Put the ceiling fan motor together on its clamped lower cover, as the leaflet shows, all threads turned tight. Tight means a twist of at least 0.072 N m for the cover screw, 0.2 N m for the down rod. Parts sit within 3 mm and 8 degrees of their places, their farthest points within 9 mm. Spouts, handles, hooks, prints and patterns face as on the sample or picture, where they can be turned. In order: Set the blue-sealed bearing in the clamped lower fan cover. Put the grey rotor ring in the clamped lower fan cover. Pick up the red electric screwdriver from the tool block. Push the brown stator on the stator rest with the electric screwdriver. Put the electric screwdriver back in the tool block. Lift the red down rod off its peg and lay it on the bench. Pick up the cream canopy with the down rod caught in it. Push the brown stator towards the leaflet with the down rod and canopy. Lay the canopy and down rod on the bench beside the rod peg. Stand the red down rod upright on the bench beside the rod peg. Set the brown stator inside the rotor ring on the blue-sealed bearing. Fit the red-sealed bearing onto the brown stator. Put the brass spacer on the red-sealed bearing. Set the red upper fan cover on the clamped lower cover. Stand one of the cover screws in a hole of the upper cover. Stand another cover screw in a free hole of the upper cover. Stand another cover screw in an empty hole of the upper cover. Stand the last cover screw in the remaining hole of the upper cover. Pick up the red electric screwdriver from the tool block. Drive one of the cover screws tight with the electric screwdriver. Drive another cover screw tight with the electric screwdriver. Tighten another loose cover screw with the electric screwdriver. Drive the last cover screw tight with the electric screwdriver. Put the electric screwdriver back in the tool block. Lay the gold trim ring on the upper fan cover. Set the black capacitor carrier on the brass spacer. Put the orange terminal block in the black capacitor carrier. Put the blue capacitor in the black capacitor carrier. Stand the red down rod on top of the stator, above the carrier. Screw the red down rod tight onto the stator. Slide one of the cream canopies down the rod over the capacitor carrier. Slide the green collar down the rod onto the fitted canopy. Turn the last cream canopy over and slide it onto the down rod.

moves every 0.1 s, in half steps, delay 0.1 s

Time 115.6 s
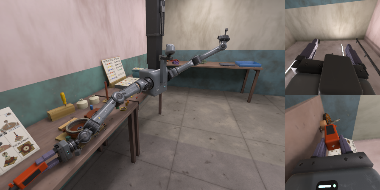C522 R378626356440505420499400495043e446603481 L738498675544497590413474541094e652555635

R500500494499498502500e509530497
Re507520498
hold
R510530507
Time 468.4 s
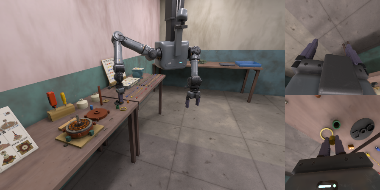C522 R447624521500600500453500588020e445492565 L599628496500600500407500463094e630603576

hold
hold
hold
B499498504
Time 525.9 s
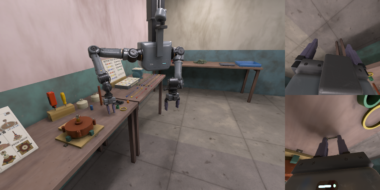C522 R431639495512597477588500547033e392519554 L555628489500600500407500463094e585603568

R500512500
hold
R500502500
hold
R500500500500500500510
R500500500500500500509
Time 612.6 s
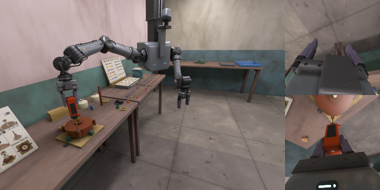C522 R400577412511597478579505561047e432503498 L581628497500600499419500442094e592603582

hold
hold
R501522504
hold
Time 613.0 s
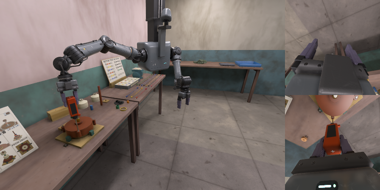C522 R400577412511597478578505563047e432503498 L581628497500600499419500442094e592603582

hold
hold
hold
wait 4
R503498503
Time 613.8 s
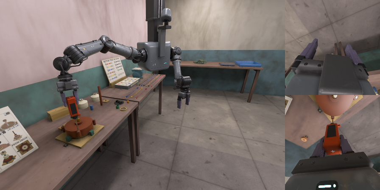C522 R400577412511597478578505562047e432503499 L581628497500600499419500442094e592603582

R503496503
R504488499
R503480499501502498500
R501472496
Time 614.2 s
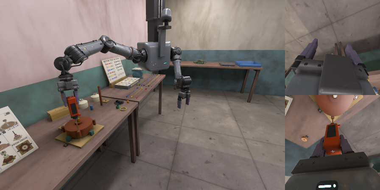C522 R400577412510597477578506562047e432502499 L581628498500600500419500442094e592603582

R499464496
R501456496
R499448496
R499448491
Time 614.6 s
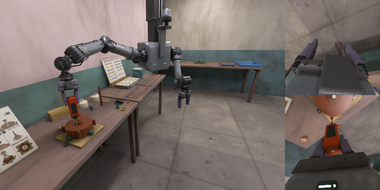C522 R401577413511597478579505562047e432502499 L582628499500600500419500442094e592603582

hold
hold
R497458489
R497470489500500500500
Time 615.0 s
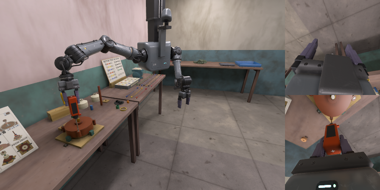C522 R401573412511597477579505561046e433500499 L582628498500600500419500442094e592603582

R498516499
R503532505500498500500
R501518503
R499502497
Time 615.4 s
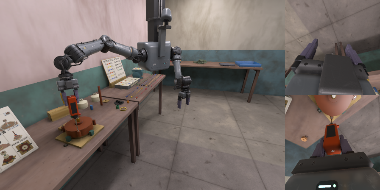C522 R401576412511597478578505562046e432502499 L581628498500600500419500442094e592603582

hold
hold
R500482500
R495466503501502498500
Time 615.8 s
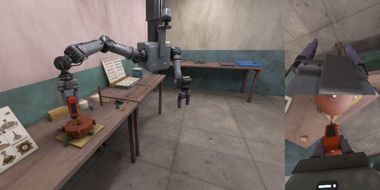C522 R401576412511597478578505562046e432502499 L581628498500600500419500442094e592603582

R472466510501512498500
R447476521503524499500
R432484529503532499500
R425488531503534499500
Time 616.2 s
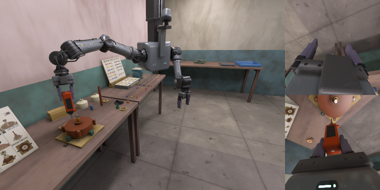C522 R391570416509597477587503549046e431502500 L581628498500600500419500442094e592603582

R423490530503534497500
R425490531503534499500
R430498530503536499500
R438508524501534498500
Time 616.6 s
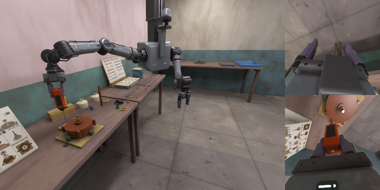C522 R374568423505597478597501524046e429508499 L581628498500600500419500442094e592603582

R462514513500522500500
R489512503500508500500
R501508498500502500500
hold
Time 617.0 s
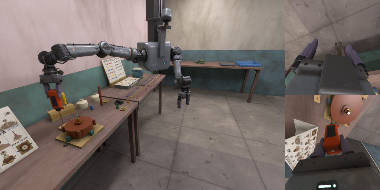C522 R370571425503597477599500514046e428511499 L581628498500600500419500442094e592603582

R500500500
hold
hold
hold
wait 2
